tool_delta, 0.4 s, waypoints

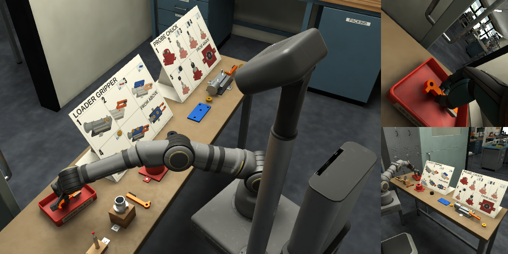R -413 1016 760, 4 100 5, -74 0 67, 8, tips 13 28 105, 18 49 106, 3 50 105. Base. Camera 1048, 0 67 74, 100 -1 0

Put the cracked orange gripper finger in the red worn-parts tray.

R500500516500499500492t501516494i499488496m501495498 B500500500
